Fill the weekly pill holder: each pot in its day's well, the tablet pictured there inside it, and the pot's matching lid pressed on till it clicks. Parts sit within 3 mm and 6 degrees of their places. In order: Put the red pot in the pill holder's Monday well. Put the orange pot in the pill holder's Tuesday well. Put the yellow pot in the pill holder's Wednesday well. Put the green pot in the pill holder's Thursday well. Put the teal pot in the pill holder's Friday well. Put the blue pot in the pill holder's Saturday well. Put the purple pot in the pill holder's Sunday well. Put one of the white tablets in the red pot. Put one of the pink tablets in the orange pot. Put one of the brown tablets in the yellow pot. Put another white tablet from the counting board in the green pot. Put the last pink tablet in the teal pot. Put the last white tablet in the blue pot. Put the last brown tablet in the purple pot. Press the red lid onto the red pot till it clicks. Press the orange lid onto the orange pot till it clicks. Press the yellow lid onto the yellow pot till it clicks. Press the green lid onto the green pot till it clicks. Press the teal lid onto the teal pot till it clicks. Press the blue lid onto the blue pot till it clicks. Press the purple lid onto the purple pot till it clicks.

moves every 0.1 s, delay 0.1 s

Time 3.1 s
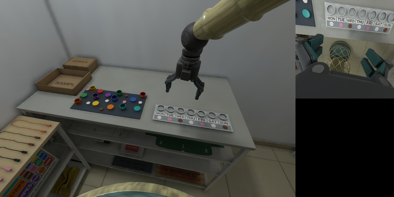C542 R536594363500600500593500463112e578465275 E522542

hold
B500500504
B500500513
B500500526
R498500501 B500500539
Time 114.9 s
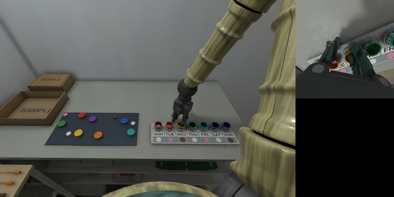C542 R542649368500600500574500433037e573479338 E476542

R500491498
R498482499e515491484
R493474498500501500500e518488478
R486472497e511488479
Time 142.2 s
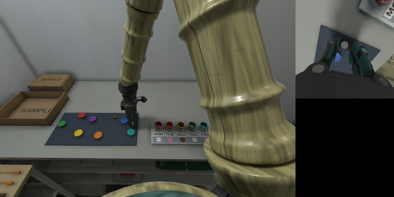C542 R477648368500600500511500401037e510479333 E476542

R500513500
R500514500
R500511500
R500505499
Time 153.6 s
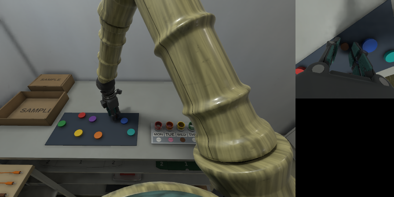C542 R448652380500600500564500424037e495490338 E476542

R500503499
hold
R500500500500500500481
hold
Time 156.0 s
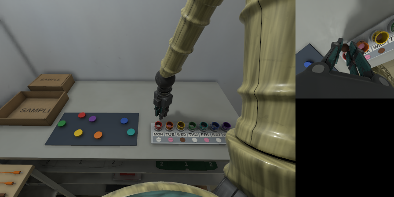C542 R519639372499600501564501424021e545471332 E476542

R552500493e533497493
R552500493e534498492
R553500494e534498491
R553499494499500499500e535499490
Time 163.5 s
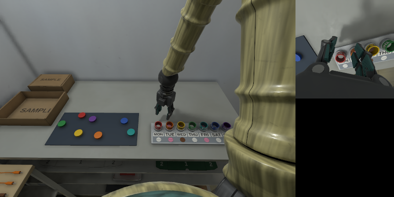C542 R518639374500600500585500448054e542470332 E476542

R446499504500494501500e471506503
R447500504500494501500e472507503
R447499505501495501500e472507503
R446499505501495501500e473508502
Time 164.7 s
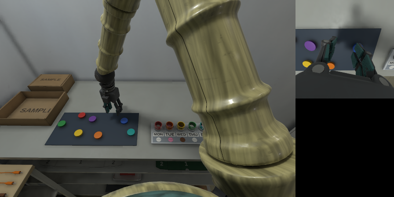C542 R448639378500600500596500472054e502482333 E476542

R447500504501494500500
R447500504500494501500
R447501504500494501500
R448502504500495501500
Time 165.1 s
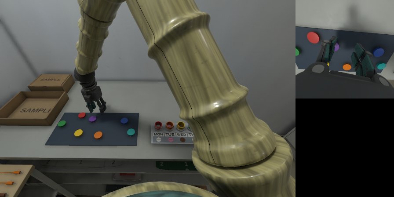C542 R424639380500600500598500481054e490489334 E476542

R451504503500495501500
R455507503501496500500
R465511503501497500500e480522504
R474513502500498501500e486520506
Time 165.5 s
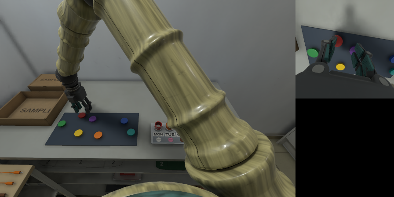C542 R403642381501600500599499488054e478499334 E476542

R486513501500498501500e491514504
R494510500
R498505500
hold
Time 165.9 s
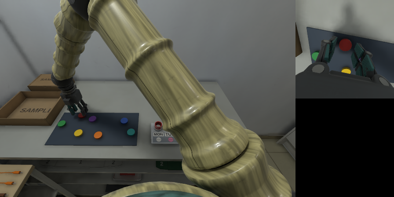C542 R398647381500600500599500490054e473505336 E476542

hold
hold
R501506499
R501513499
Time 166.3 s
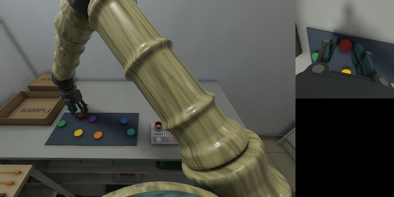C542 R398647382500600500599500490054e473506336 E476542

R501514500
R500510500
hold
hold
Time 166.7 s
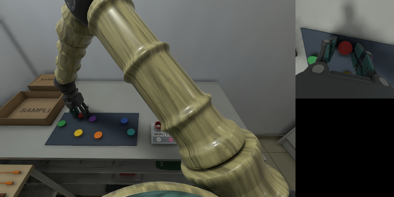C542 R398652381500600500599500490054e472509337 E476542

R500500500500500500460
R500500500500500500460
R500500500500500500460
R500499500500500500490
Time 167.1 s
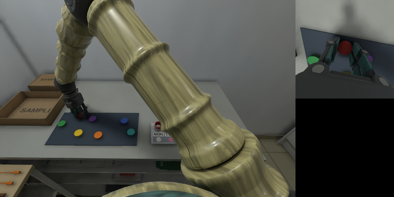C542 R398652381500600500599500490039e471509337 E476542

R501498500500500500490
R501490500500500500490
R503480499
R512468497
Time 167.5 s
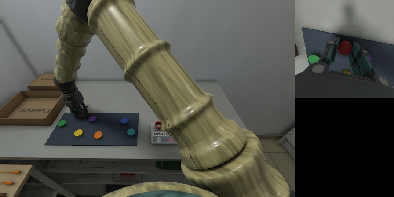C542 R398649381500600500599500490038e472508337 E476542

R524465494
R539473493e532467495
R549486491e534471498
R554496490e532475499
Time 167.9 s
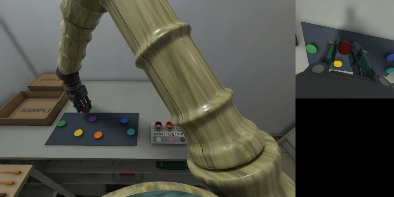C542 R411637379499600501599501490038e482495334 E476542

R554499490e530478498
R554500489e530480498
R554500490e530482498
R554500490
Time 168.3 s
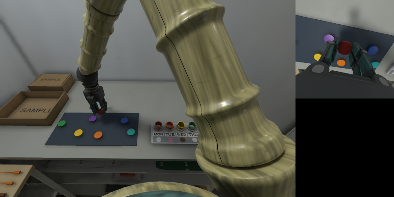C542 R435637375499600500599501490038e496485333 E476542

R554500490
R554500489
R554500489
R554500490
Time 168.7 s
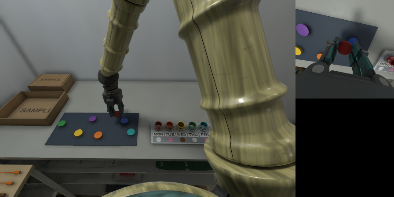C542 R459636371499600500600501490038e509477331 E476542

R554500490e533489498
R554500490
R554500490
R553500490
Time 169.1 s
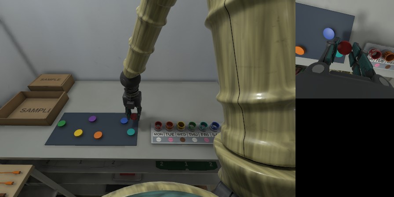C542 R483636366499600500599501490038e523472330 E476542

R552501489
R547502490
R540502492
R531503494
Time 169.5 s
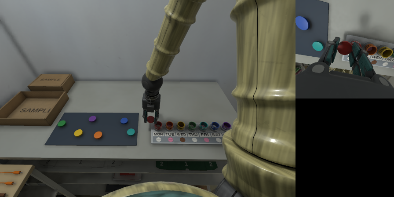C542 R504637362499600500599501490038e536468328 E476542

R522505496
R512508499
R504509500
R500506500
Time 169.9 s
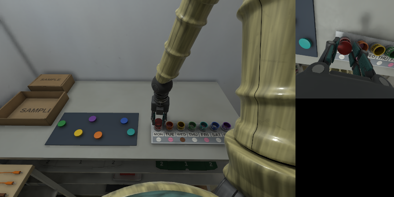C542 R513640361500600500599500490038e540468329 E476542

hold
hold
hold
hold
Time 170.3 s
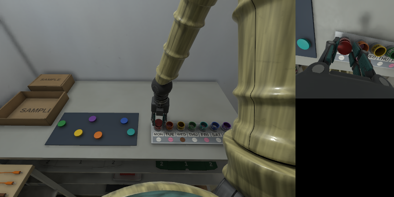C542 R513641361500600500599500490038e539469330 E476542

R499502500
R499504500
R499506500
R500507501
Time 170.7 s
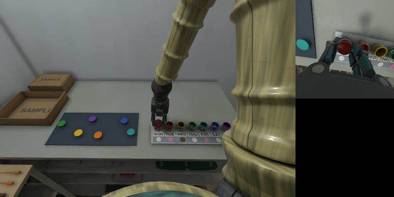C542 R513642361500600500600500490038e538470330 E476542

R500507500
R500507500
R500509499
R500512500
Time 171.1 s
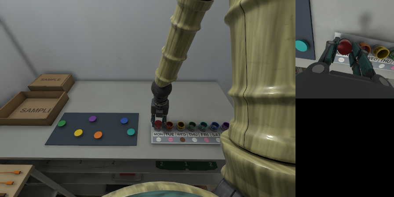C542 R513644362500600501599500490038e536471333 E476542

hold
hold
R500506500
R500501500
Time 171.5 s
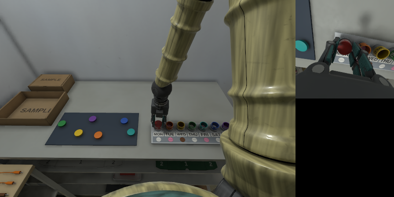C542 R513644362499600500599501490038e536472333 E476542

R500500500
R500500499500500500510
R500500500500500500508
R500500500
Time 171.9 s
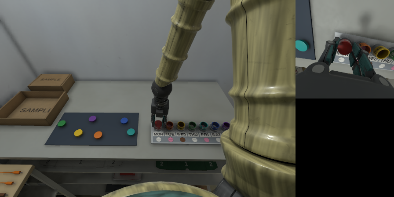C542 R513644361500600500599500490046e537471332 E476542

hold
R499498499
R498491499e509495495
R496484499e513491489
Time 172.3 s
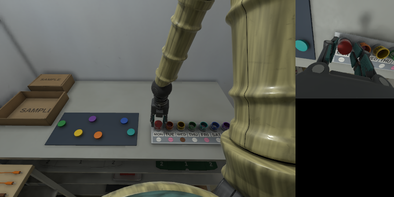C542 R513643361500600500599500490047e537471332 E476542

R487482498
R475485496
R462492494
R453498493500500500508
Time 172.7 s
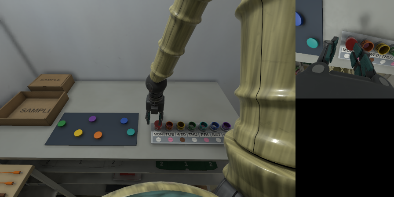C542 R505637360500600500599500490047e538467327 E476542

R449500491
R449500491
R449500491
R449500492e471506497
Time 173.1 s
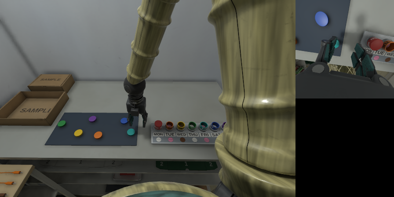C542 R483637356500600500599500490055e522468324 E476542

R449500492e472507497
R449500492e471507496
R449500491e471508495
R450500491e472508494
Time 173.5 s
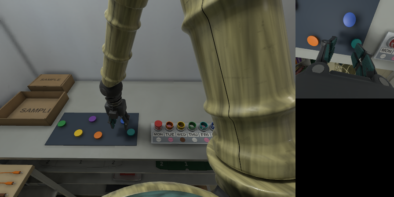C542 R461637352500600500599500490055e508471321 E476542

R452500492e473509494
R455501493e475509495
R462504494e477510498
R471509495e479511500
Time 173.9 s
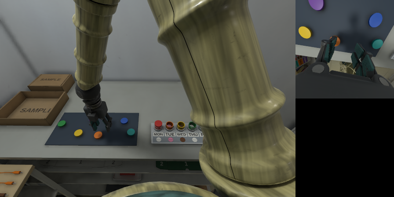C542 R440637348500600500599500490055e495475318 E476542

R482517497e480514504
R491522499e483515507
R497519500e488512507
R499512500e493508504
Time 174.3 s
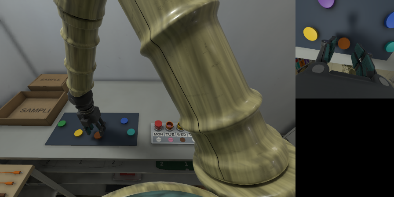C542 R433645347500600500599500490055e486481319 E476542

R500505499e497504502
Re499501501
R500500500
hold
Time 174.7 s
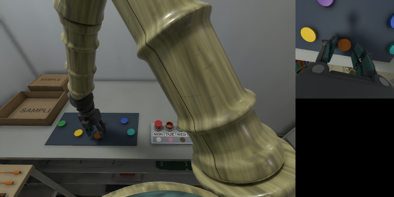C542 R433647347500600500599500490055e484483320 E476542

hold
hold
R500506500
R499513500
R499513500
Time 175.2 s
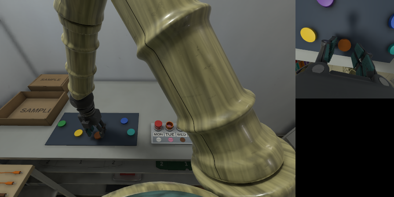C542 R433648347500600500599500490055e483483321 E476542

R499509500
R500505500
hold
hold
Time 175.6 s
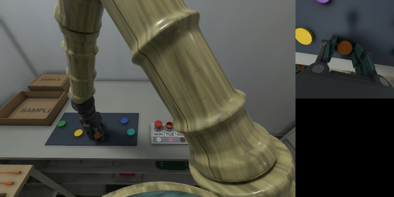C542 R433652347500600500599500490055e481486322 E476542

R500499500500500500460
R500499500500500500460
R500500500500500500460
R500500500500500500490
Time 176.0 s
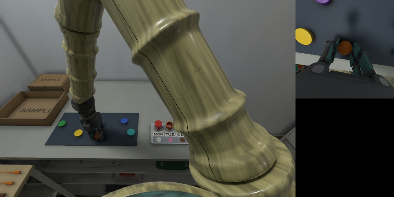C542 R433652347500600500599500490039e481486322 E476542

R500498500500500500490
R500491500500500500490
R502481500
R511471501
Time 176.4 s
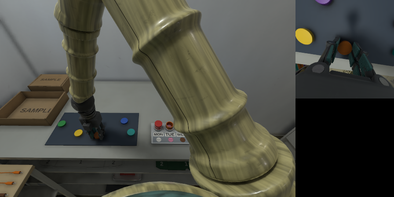C542 R433651347500600500599500490038e482485321 E476542

R521466502
R534473503e537477497
R545485505e537483502
R550494507e534487505
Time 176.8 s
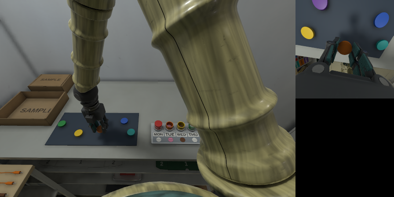C542 R442638349499600500599501490038e494475319 E476542

R551498507e531490506
R551500507e530492507
R552501507e530493506
R552500507e530493505
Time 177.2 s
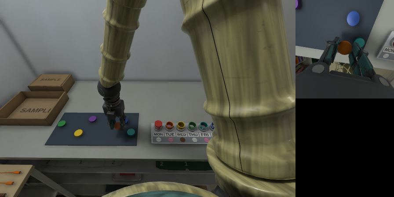C542 R464636352499600500599501490038e509471322 E476542

R551500507e531494504
R551500507e531495504
R551500507e532496503
R552500507
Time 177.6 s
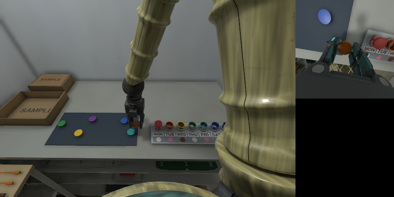C542 R486636355499600500599501490038e525468324 E476542

R552501507
R550501507
R548501507
R544501505
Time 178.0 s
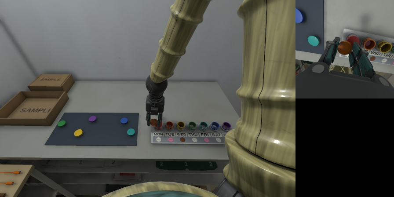C542 R509637358499600500599501490038e540467326 E476542

R538502505
R528503505
R519505504
R510508502
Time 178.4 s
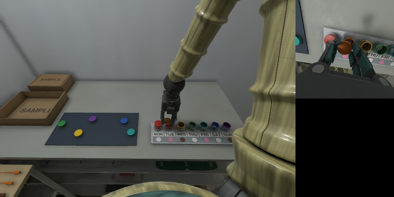C542 R525638361499600500599501490038e551467326 E476542

R503508501
R500505500
hold
hold
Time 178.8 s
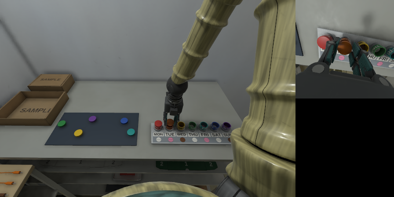C542 R528641361500600500599500490038e550469329 E476542

hold
R499502500
R499504500
R499506500
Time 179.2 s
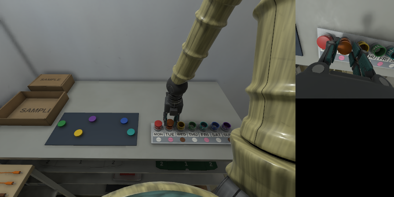C542 R528641361500600500599500490038e550469329 E476542

R500507500
R500508500
R500508500
R500509500
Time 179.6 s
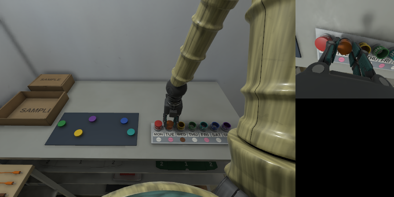C542 R528644361500600500599500490038e548470332 E476542

R500512500
R500512500
hold
hold
